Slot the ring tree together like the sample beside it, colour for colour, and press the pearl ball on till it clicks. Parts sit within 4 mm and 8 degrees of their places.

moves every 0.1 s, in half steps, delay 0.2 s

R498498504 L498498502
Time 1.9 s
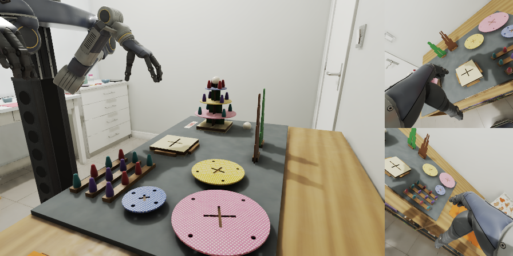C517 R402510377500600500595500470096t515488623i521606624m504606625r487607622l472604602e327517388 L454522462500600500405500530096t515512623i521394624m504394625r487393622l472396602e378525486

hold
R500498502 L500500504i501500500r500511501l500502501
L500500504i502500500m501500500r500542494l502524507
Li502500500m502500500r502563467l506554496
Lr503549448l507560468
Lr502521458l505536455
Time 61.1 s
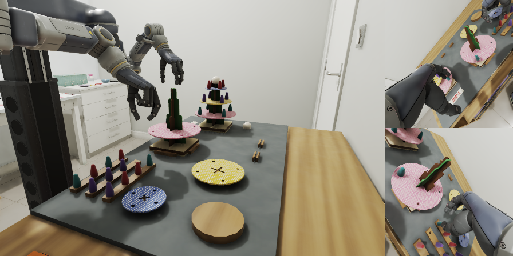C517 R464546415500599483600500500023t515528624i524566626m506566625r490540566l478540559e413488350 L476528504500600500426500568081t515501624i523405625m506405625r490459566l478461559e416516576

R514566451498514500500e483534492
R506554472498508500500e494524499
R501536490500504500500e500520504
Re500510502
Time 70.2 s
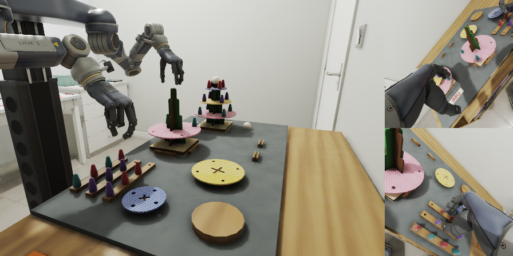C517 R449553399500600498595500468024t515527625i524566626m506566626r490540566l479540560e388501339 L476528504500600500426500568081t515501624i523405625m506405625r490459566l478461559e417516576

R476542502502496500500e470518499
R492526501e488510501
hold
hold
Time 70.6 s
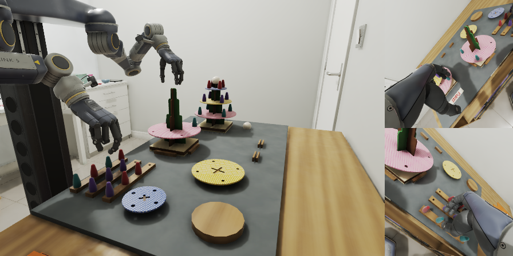C517 R440564399500600501596500472024t515527625i524566626m506566626r490540566l479540560e376505337 L476528504500600500426500568081t515501624i523405625m506405625r490459566l478461559e417516576

hold
R500510498
R500524496498500498500
R500532498
R498530500t500505500i500494500m500495500
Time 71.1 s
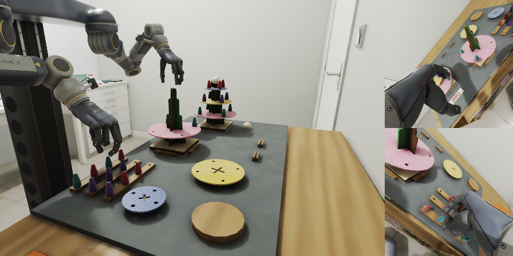C517 R440565399500600500596500472024t515527625i524566626m506566626r490540566l479540560e376506337 L476528504500600500426500568081t515501624i523405625m506405625r490459566l478461559e417516576

R498524500t500506500m500494500
R498518502t500506500i500493500m500494500
R498510502t500505500i500493500m500494500
Rt500503500i500493500m500494500
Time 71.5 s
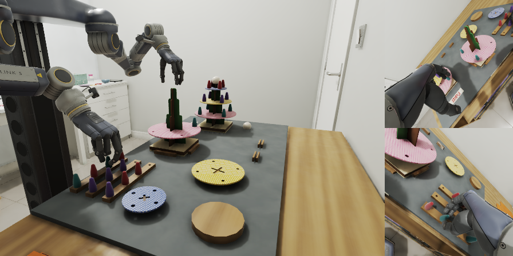C517 R440571398501600500596499472016t515531625i524562626m506562626r490540566l479540560e374510338 L476528504500600500426500568081t515501624i523405625m506405625r490459566l478461559e417516576

Rt500502499i499497499m500499499
Rt501503499m500499499l500500499
Rr500500499
Rr500500498l500500498
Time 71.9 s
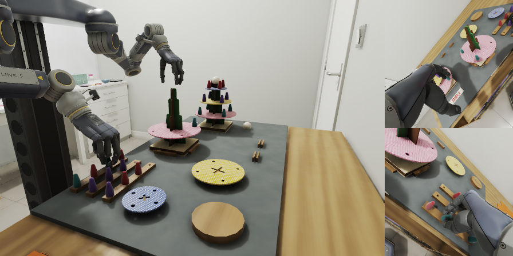C517 R440572399501600500596499472010t514532625i524557627m507557626r490540566l479540560e374511338 L476528504500600500426500568081t515501624i523405625m506405625r490459566l478461559e417516576

R498498500
R498484500e508486497
R504468502
R523456510500494500500
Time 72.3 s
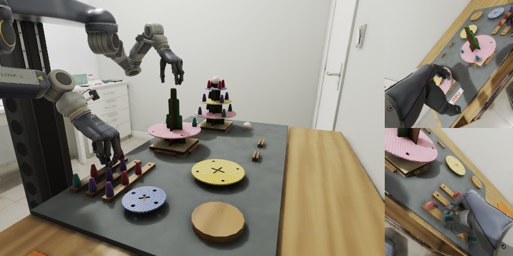C517 R440572399500600500596499472010t515533625i524558626m507558626r491540564l478540558e374511338 L476528504500600500426500568081t515501624i523405625m506405625r490459566l478461559e417516576

R542450522500488502500
R563450534500482500500
R577454541500478500500e581470515
R583458543500478500500e582470521
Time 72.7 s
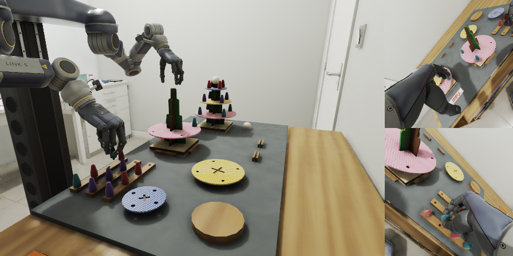C517 R445564401500600500597500476010t515533625i524558626m507558626r491540564l478540557e381506338 L476528504500600500426500568081t515501624i523405625m506405625r490459566l478461559e417516576

R584462546500476500500e578474527
R584466546500476498500e572476530
R586468544500476498500e565478532
R586472544502478498500e563482538
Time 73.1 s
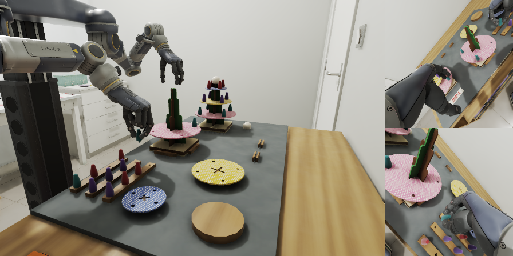C517 R463555410499600499600501493010t515533625i524558626m507558626r491540564l478540557e399500343 L476528504500600500426500568081t515501624i523405625m506405625r490459566l478461559e417516576

R584478544502478500500e559488539
R573490539500482500500e551496539
R558502529500488498500e539502534
R533518517500492498500e520510520
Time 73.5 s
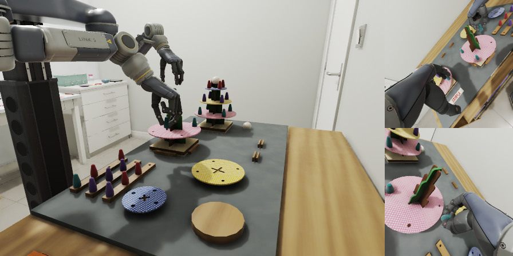C517 R482549421499600500599501511010t515533625i524558626m507558626r491540564l478540557e413496351 L476528504500600500426500568081t515501624i523405625m506405625r490459566l478461559e416516576

R510528505e507514509
R500520500e500512502
hold
hold
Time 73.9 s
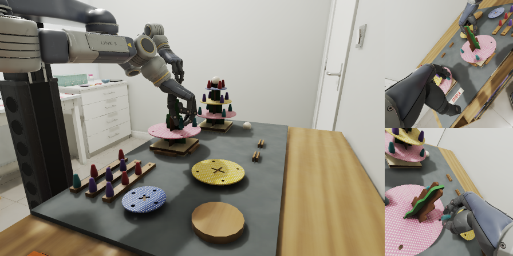C517 R491552425499600500598501518010t515533625i524558626m507558626r491540564l478540557e419497356 L476528504500600500426500568081t515501624i523405625m506405625r490459566l478461559e416516576

hold
R496504498
R496510498t500504499
R496514500
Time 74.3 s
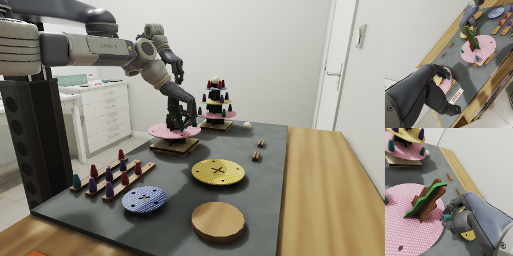C517 R491553425499600500598501518010t515533625i524558626m507558626r491540564l478540557e419498356 L476528504500600500426500568081t515501624i523405625m506405625r490459566l478461559e416516575

R498512500
R498512500
R498510500
R496506500
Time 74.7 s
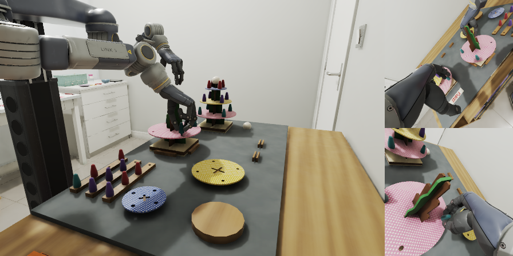C517 R491556425499600500598501518010t515533625i524558626m507558626r491540564l478540557e419500356 L476528504500600500426500568081t515501624i523405625m506405625r490459566l478461559e416516576

hold
hold
R498498498
Rt500503499
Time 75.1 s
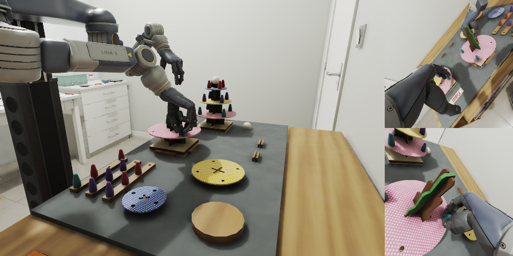C517 R491558425499600500598501517010t514533625i524558626m507558626r491540564l478540557e419501357 L476528504500600500426500568081t515501624i523405625m506405625r490459566l478461559e416516576

Rt500501500i500499500m500499500
Rt500499500i500501500m500501500
Rt500498500i500502500m500502500
Rt500497500i500504500m500504500
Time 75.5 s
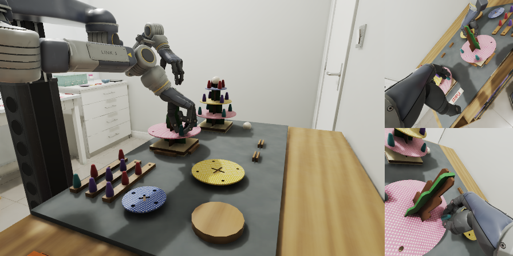C517 R491558425499600500598501517011t514532625i524558626m507558626r491540564l478540557e419501357 L476528504500600500426500568081t515501624i523405625m506405625r490459566l478461559e416516576

Rt500495500i500505500m500505500
Ri500506500m500506500r500500501l500500501
Rt501498500r500500502
Rt501500500l500500501
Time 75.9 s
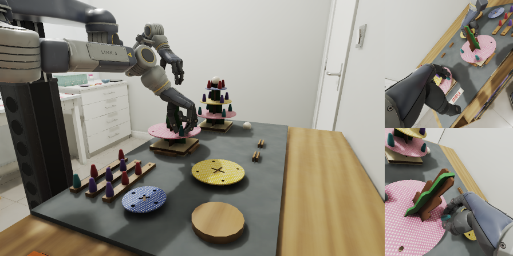C517 R491558425499600500598501517016t514530625i524561626m507561626r491540564l478540557e419501357 L476528504500600500426500568081t515501624i523405625m506405625r490459566l478461559e416516576

Ri500500499l501500501
R498496500
R498476500
R496456498
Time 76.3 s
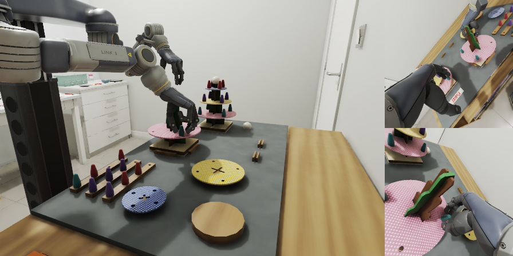C517 R491557425499600500598501517024t515527625i524566625m507566626r491540566l479539559e419501357 L476528504500600500426500568081t515501624i523405625m506405625r490459566l478461559e416516576

R489452493500502500500e495474490
R477460484500506500500e487472483
R455474464500510500500m500500499e465484467
R433488444500516500500e444496455
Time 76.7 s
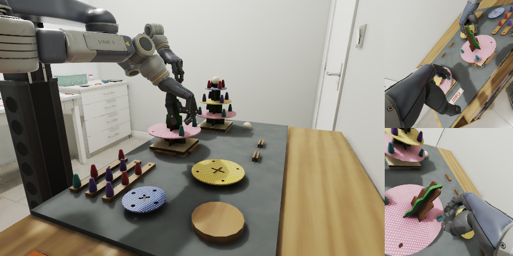C517 R490549424499600500599501516024t515527625i524566625m507566626r491540566l479539559e418497356 L476528504500600500426500568081t515501624i523405625m506405625r490459566l478461559e416516576

R421498435500520500500e428500448
R418506433500522500500e424502453
R418510433500524500500e416510456
R417512434500526500500e413510462
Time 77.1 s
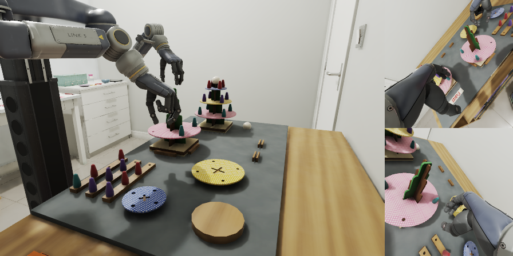C517 R476547412500600500600500504024t515527625i524566625m507566625r491540566l479539559e407495346 L476528504500600500426500568081t515501624i523405625m506405625r490459566l478461559e417516576

R417514434500526500500e410508470
R418516433500526502500e402508473
R420518433500526502500e397508481
R419518435500524500500e390506490
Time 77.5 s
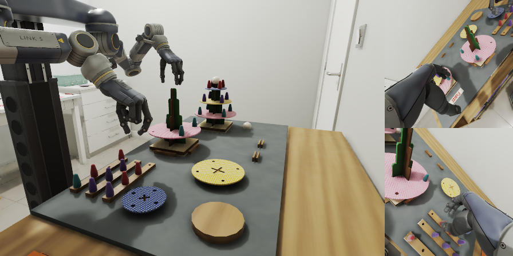C517 R458550397501600500599499484024t515527625i524566625m507566625r491540566l479539559e388497338 L476528504500600500426500568081t515501624i523405625m506405625r490459566l478461559e416516576

R419520435498524500500e386504498
R421524437498522500500e379502507
R427530441500520500500e384502520
R436534448500516502500
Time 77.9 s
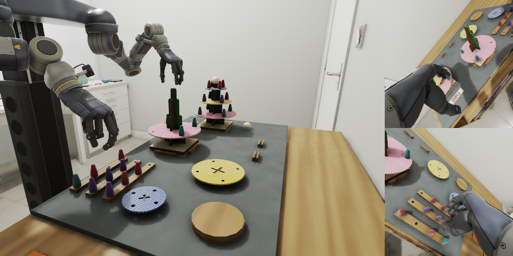C517 R441554383501600500594499466024t515527625i524566625m507566625r491540566l479539559e363498335 L476528504500600500426500568081t515501624i523405625m506405625r490459566l478461559e417516576

R459536468500510502500
R481534486500506500500
R496522496
hold
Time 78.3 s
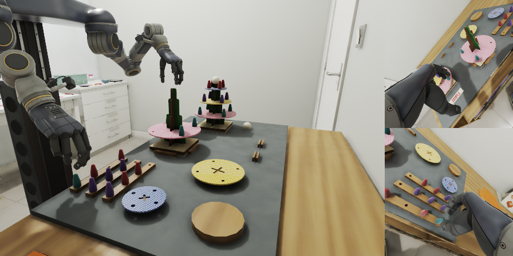C517 R430562374500600500590500457024t515527625i524566625m507566625r491540566l479539559e342500340 L476528504500600500426500568081t515501624i523405625m506405625r490459566l478461559e417516576

hold
hold
R496510500
R496524502500500502500
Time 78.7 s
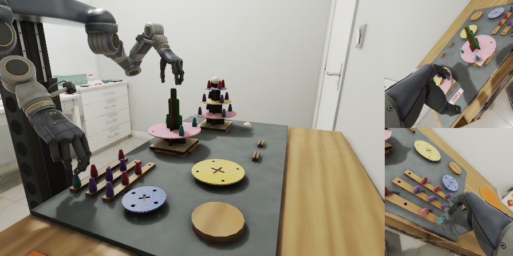C517 R430564373500600500590500456024t515527625i524566625m507566625r491540566l479539559e340502341 L476528504500600500426500568081t515501624i523405625m506405625r490459566l478461559e417516576

R498530502
R500530500t500506499i500497500m500496500
R498526500i500496500e502514504
R498518502t500505500i500496500m500496500e502510502
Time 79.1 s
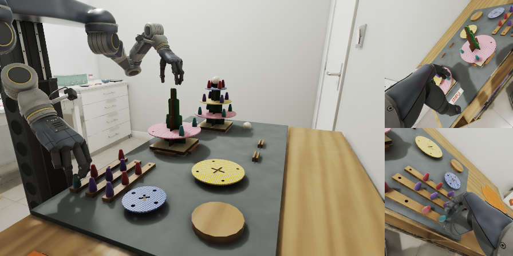C517 R430569373499600500590501456023t515527625i524566625m507566625r491540566l479539559e341505341 L476528504500600500426500568081t515501624i523405625m506405625r490459566l478461559e417516576

R498508502t500503500i500496500m500496500e502506502
Rt500503500i500496500m500496500e502502502
R498500500t500499500i500495500m500495500
Ri500501500m500495500
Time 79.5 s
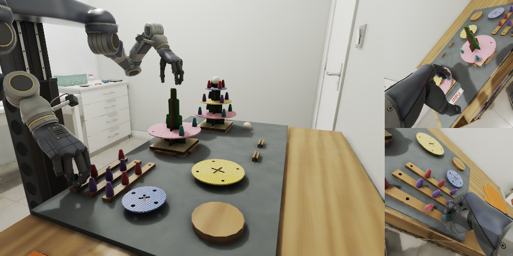C517 R430572373500600500590500456012t515533624i524561625m507560625r491540566l479539559e341507342 L476528504500600500426500568081t515501624i523405625m506405625r490459566l478461559e417516576

Rt500503499i499499499m500500499
Rm500501499r499500499l500500499
R498496502
R498482500498502500500i500499500r500501498
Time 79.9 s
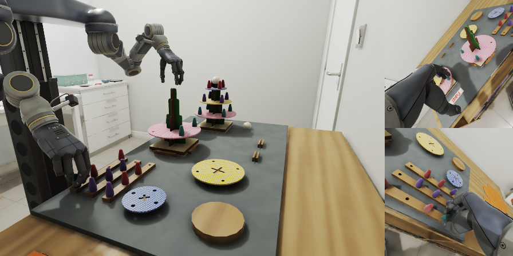C517 R430573373500600500590500456011t515533624i524560625m507558625r491540566l479539559e341507342 L476528504500600500426500568081t515501624i523405625m506405625r490459566l478461559e417516576

R500462502498504500500l500500499
R509440517500508498500e531484485
R517426532500514500500
R531428553500520500500
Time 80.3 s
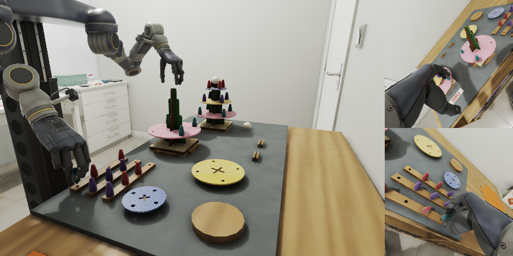C517 R430567374500600499589500454011t515533624i524560625m507559625r490541564l479540558e341506341 L476528504500600500426500568081t515501624i523405625m506405625r490459566l478461559e417516576

R542440572500524500500e674532489
R549456583500524500500e698532511
R551468587500524500500e699526542
R550476591500526500500e693496563
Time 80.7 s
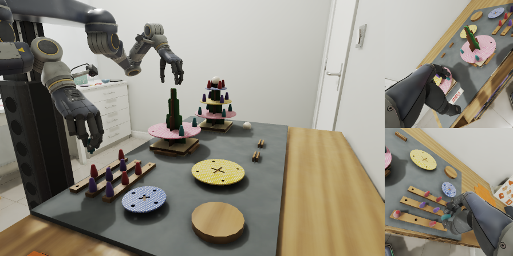C517 R437553386500600500581500441011t515533624i524560625m507559625r490541564l479540558e366509337 L476528504500600500426500568081t515501624i523405625m506405625r490459566l478461559e417516576

R552482595500528500500e682462580
R554486597498528500500e661434586
R554490597500526500500e634422600
R554492597500524500500e607430606
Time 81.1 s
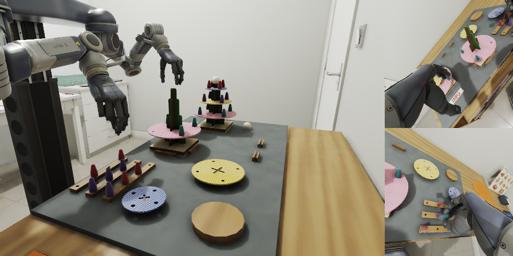C517 R449548406500600500567500426011t515533624i524560625m507559625r490541564l479540558e407508349 L476528504500600500426500568081t515501624i523405625m506405625r490459566l478461559e417516576

R554496595500524500500e585440608
R549506585500520498500e562448598
R540514572502516498500e543460586
R524524546502510498500e523474556
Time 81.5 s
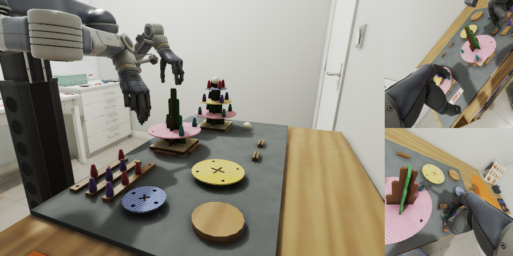C517 R461547427499600499552499414011t515533624i524560625m507559625r490541564l479540558e432493373 L476528504500600500426500568081t515501624i523405625m506405625r490459566l478461559e417516576

R510530519502506498500e511482533
R502522504e505492514
hold
R496500498
